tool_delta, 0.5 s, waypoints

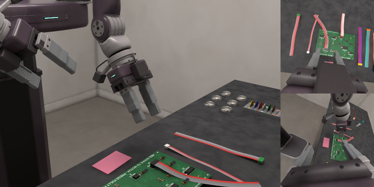R -178 172 572, 54 68 50, 84 -43 -33, 94. L 21 282 626, 43 83 -37, -65 0 -76, 45. Camera 423, 1 35 94, 100 -2 0

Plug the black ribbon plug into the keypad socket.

R500500500500500500500 L501500493500500500500
